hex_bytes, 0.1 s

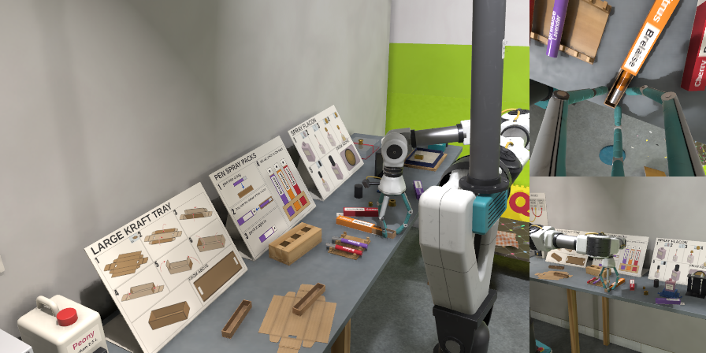R 371 805 1398, -1 100 0, 62 1 78, 39, tips 0 -28 200, 20 13 199, -21 13 199. Base. Camera 1621, -2 39 92, 100 5 0

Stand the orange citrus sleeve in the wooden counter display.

7FF7E980082484F98AB9E800800800800800800800800800800800800
